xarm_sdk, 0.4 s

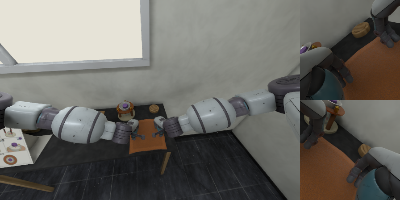R 542 -104 46, 2 0 -100, 98 19 2, 50, tips 22 23 153, 30 93 155, 6 93 155. L 534 65 45, 3 0 -100, -99 14 -3, 50, tips 21 -23 153, 30 -93 154, 5 -93 155. Base. Head -5 42. Camera 159 -7 694, 74 -6 -67, -9 -100 0
right.set_servo_cartesian([541.8, -103.8, 46.1, 178.8, 0.3, 100.7])
right.set_gripper_position(356)
right.move_thumb(21.5, 23.1, 153.0)
right.move_index(30.0, 93.3, 154.6)
right.move_middle(5.7, 93.3, 154.8)
left.set_servo_cartesian([534.2, 64.9, 45.5, -178.5, 0.2, -98.0])
left.set_gripper_position(357)
left.move_thumb(21.1, -22.8, 153.3)
left.move_index(29.9, -93.1, 154.3)
left.move_middle(5.4, -93.3, 154.6)
base.move(0.0, 0.0, 0.0)
head.move(-5.0, 42.0)

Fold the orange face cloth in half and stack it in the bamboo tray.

right.set_servo_cartesian([540.7, -104.0, 43.7, 178.8, 0.3, 100.7])
right.move_thumb(21.8, 23.1, 153.1)
left.set_servo_cartesian([533.6, 65.0, 43.4, -178.5, 0.2, -98.0])
left.set_gripper_position(358)
left.move_thumb(21.0, -22.7, 153.3)
base.move(0.1, 0.2, 0.0)
